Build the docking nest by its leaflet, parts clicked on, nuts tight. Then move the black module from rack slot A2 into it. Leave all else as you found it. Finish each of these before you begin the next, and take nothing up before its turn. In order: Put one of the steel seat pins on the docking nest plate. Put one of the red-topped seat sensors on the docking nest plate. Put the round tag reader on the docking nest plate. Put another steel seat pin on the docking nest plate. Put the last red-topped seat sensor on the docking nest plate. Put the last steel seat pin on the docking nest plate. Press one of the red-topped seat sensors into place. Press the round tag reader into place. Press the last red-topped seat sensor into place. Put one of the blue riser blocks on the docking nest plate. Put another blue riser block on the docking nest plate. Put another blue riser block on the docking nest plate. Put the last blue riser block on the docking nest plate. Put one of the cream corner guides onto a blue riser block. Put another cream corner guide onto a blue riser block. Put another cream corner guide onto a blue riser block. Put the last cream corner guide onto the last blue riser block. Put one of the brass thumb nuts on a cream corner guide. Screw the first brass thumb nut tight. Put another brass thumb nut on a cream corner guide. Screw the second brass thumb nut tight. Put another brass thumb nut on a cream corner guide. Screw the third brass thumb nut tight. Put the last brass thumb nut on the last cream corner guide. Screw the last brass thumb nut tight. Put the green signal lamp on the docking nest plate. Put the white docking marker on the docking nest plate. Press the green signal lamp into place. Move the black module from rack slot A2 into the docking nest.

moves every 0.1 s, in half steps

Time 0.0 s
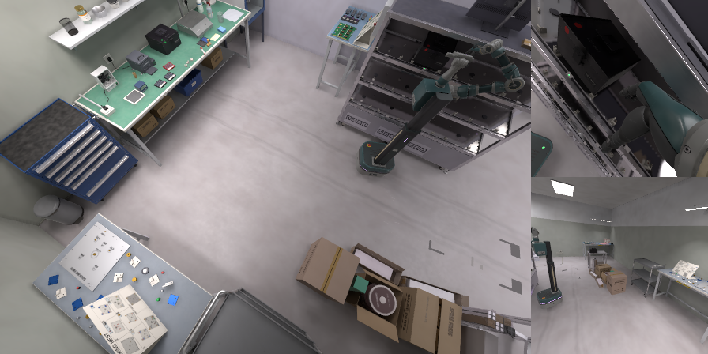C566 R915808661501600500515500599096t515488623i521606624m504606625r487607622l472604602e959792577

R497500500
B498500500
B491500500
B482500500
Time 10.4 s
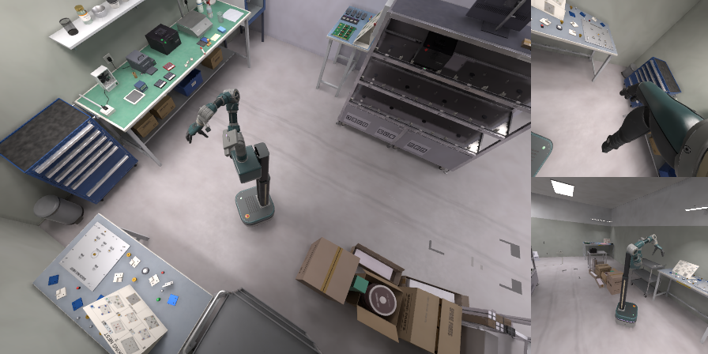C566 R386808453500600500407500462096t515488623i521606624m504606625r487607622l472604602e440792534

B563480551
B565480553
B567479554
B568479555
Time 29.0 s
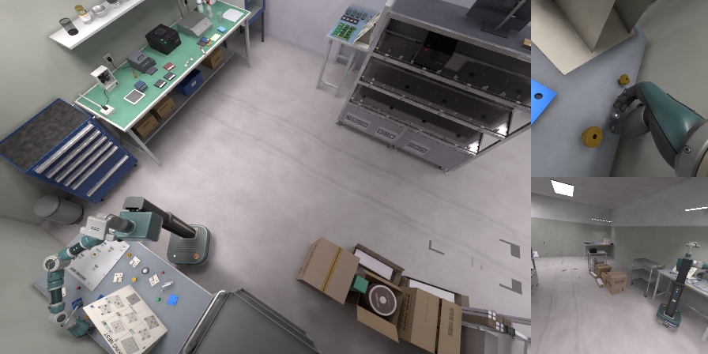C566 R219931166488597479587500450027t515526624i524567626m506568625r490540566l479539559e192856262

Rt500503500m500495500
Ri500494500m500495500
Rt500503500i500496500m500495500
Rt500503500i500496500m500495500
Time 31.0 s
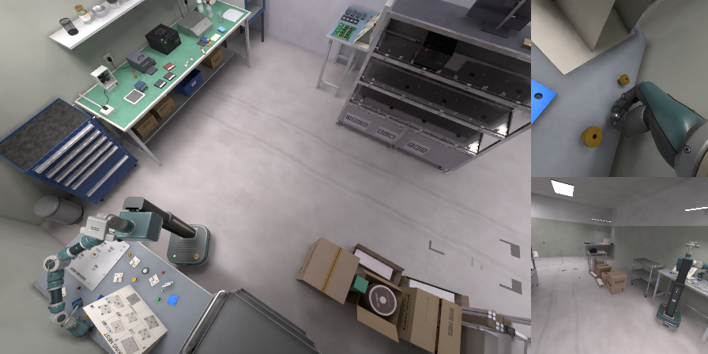C566 R219931166488597479587500450007t514532624i524555626m506554625r490540558l479541553e192856262

R503462503
R503430505r499501499l500501499e489468509
R505408510e485458514
R514410532
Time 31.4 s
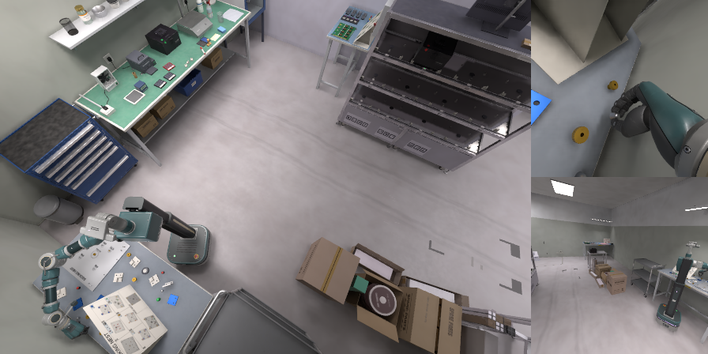C566 R219919167488597479587500450007t514532624i524555626m506554625r490542557l478542552e189851264

R527432562t503512497r500501499l500500499
R537458587
R542480594
R540494584
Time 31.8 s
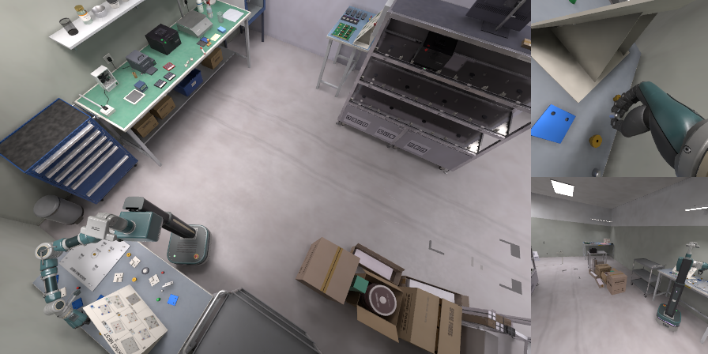C566 R225909182488597479587500450007t515532624i524555626m506553625r490542556l478542551e183846277

R532498569
R522500547
R513500525
hold
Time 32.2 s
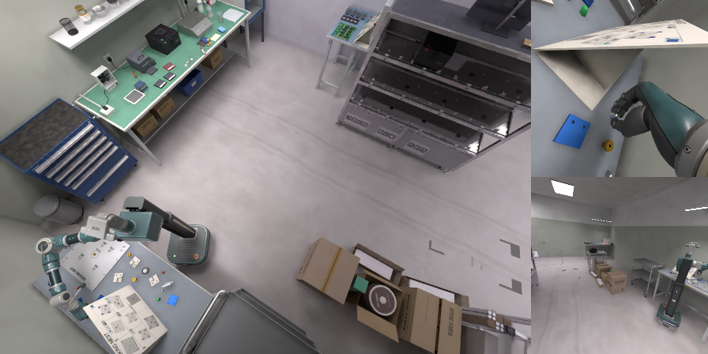C566 R230910192488597479586500450007t515532624i524555626m506553625r490542556l478542551e181846284

hold
hold
B500500496
B500500486
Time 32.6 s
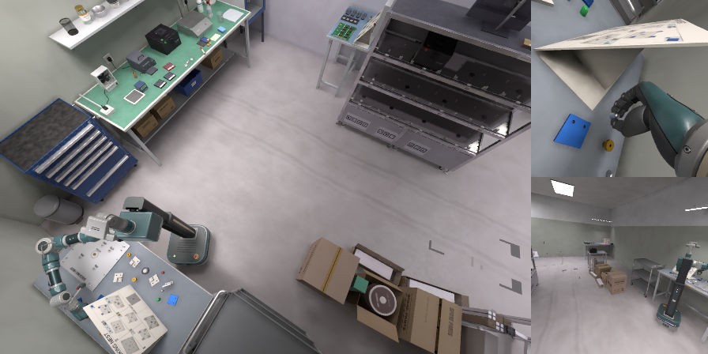C566 R229910192488597479586500449007t515532624i524555626m506553625r490542556l478542551e181846284

B500500471
B500500455
B500499441
B500499431
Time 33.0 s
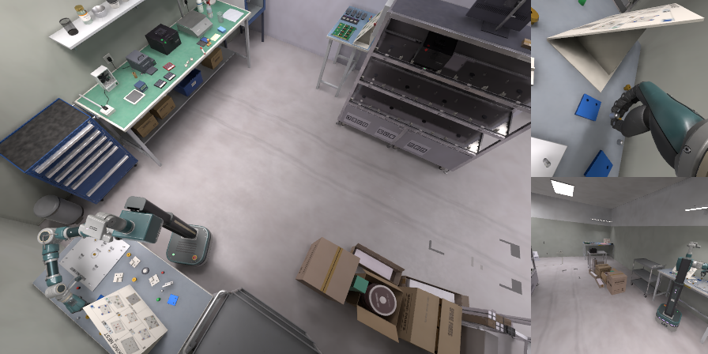C566 R216910201486597481580500440007t515532624i524555626m506553625r490542556l478542551e177846298

B500499425
B500500422
B500500423
B500500427
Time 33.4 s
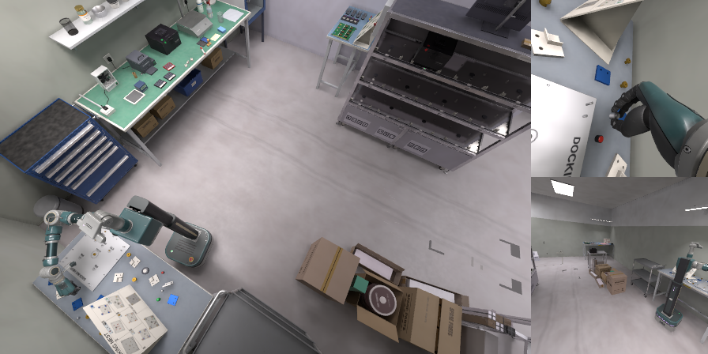C566 R189910226482597485564500423007t515532624i524555626m506553625r490542556l478542551e175846326

B500499435
R503498500 B500499445
B500500459
B500500474
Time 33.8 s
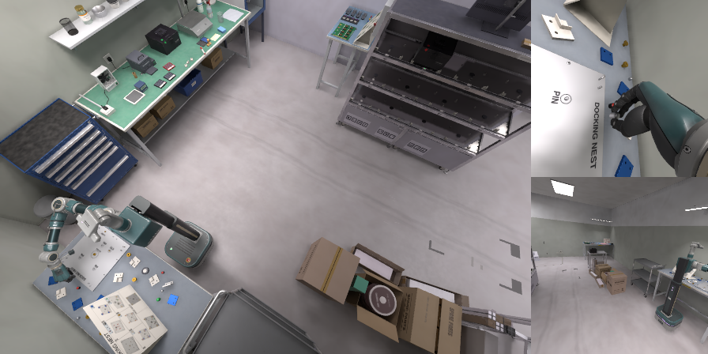C566 R176910244480597487552500415007t515532624i524555626m506553625r490542556l478542551e177846347

B500500489
hold
hold
hold
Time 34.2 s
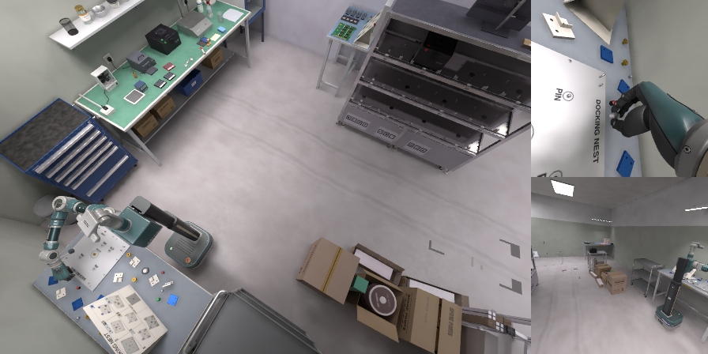C566 R175910245480597488551500414007t515532624i524555626m506553625r490542556l478542551e177846349

hold
R526498513
R549500523
R574502534
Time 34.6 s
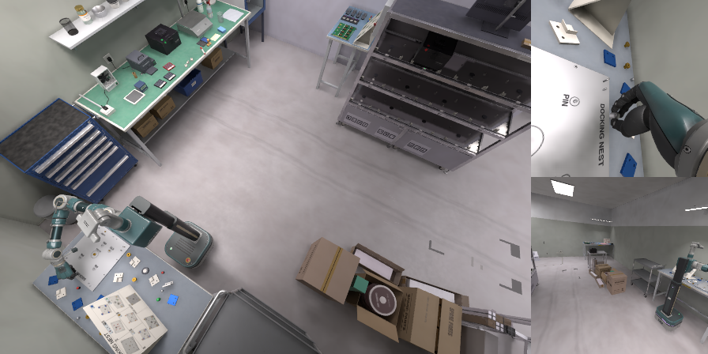C566 R181910247479597488551500414007t515532624i524555626m506553625r490542556l478542551e178846351

R584510541500502500500
R579532538
R561554528
R535562515
